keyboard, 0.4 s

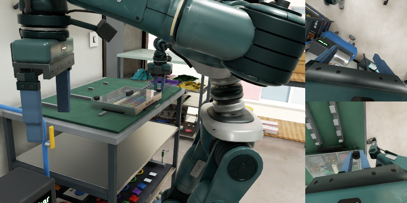R 45 348 1319, 1 100 1, 95 0 -30, 23. L -149 161 411, 0 100 0, -2 0 -100, 110. Base. Camera 1251, 1 30 95, 100 -4 0

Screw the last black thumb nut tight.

R> d1 w1 e31 x3
